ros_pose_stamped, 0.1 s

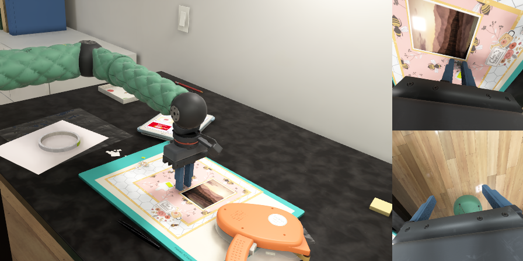R 805 8 174, 0 0 -100, 0 -100 0, 110. L 513 752 29, 0 0 -100, -4 -100 0, 18. Camera 1115 135 603, -61 66 -44, 71 70 8
right_pose: {position: {x: 0.8050, y: 0.0077, z: 0.1738}, orientation: {x: 1.000, y: 0.000, z: -0.001, w: 0.001}}
right_gripper: {position: 0.1100}
left_pose: {position: {x: 0.5130, y: 0.7520, z: 0.0285}, orientation: {x: -1.000, y: 0.020, z: 0.001, w: 0.000}}
left_gripper: {position: 0.0180}

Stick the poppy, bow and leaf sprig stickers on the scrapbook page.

right_pose: {position: {x: 0.8052, y: 0.0072, z: 0.1743}, orientation: {x: 1.000, y: 0.000, z: 0.000, w: 0.001}}
left_pose: {position: {x: 0.5133, y: 0.7516, z: 0.0245}, orientation: {x: -1.000, y: 0.021, z: 0.001, w: 0.000}}
left_gripper: {position: 0.0170}
